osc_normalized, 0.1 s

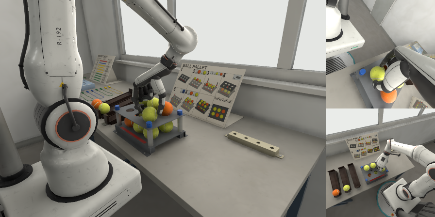R 393 64 156, 0 0 -100, -40 92 0, 38, tips 22 26 176, 21 107 178, 9 62 94, -14 59 84, -31 57 77. Base. Camera -85 -450 436, 69 63 -37, 66 -75 -4

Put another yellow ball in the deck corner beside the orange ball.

[0.004, 0.032, 0.063, 0.000, 0.000, 0.000, 0.38, 0.001, -0.024, 0.000, 0.000, 0.019, 0.000, 0.000, 0.000, 0.021, 0.001, -0.007, 0.017, -0.004, -0.002, 0.009, 0.000, 0.000, 0.000]
